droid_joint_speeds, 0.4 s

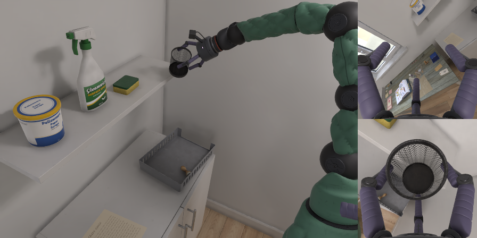R joints 70 -4 9 93 55 29 40, 324 -763 566, 66 -47 -59, 14 -69 71, 91. L joints -8 -31 18 118 56 36 77, 421 69 709, 61 -73 -30, -79 -55 -28, 102. Torso joints 363. Camera 666 166 987, -28 -76 -58, -95 31 6

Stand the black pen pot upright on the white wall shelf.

[-0.16, 0.39, -0.27, -0.38, -0.80, 0.14, 1.55, 0.31, 0.00, 0.00, 0.00, 0.00, 0.00, 0.00, 0.00, 0.00, 0.000]
